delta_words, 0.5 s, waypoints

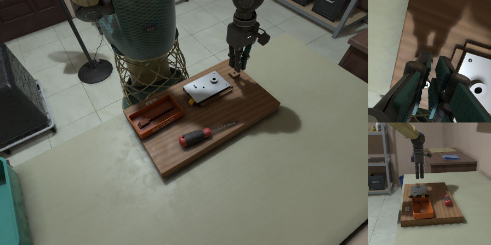R 151 531 604, 1 100 -1, -85 0 -53, 9. Base. Camera 640, -5 82 57, 100 6 0

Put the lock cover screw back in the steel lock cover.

R left 81 up 5 near 52 tipaway 0 close 9 B500500500
